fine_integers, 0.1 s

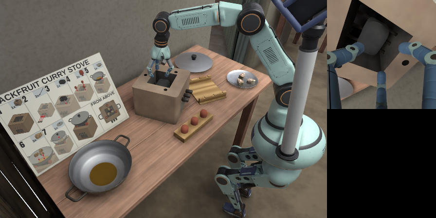R 537 164 217, 8 2 -100, 98 18 8, 65, tips 0 -41 147, 35 20 146, -35 20 147. Base. Camera 15 1025 899, 37 -64 -68, -87 -50 0
53741,16358,21703,19782,23799,1031,6501,0,-4065,14654,3503,2024,14634,-3502,2017,14666,0,0,0

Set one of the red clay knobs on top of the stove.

53690,16384,21718,19779,23796,1031,6513,0,-4109,14665,3537,2027,14642,-3478,2049,14673,-1507,956,-1
